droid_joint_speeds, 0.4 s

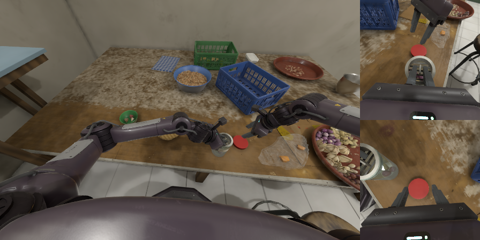R joints 105 69 -124 100 -51 8 -119, 507 -321 122, 22 26 -94, 87 -49 7, 62. L joints 55 18 -79 101 -39 -29 -109, 436 -184 139, 27 -69 -67, -93 -37 0, 16. Torso joints 365. Base. Head 5 52. Camera 129 4 669, 61 6 -79, 9 -100 0

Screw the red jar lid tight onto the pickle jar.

[-0.21, -0.68, -0.07, -0.47, -0.43, -0.04, -0.29, 0.06, 0.09, 0.16, 0.16, 0.29, -0.28, -0.02, 0.26, 0.85, 0.004, 0.000, 0.000, 0.000, 0.00, 0.00]
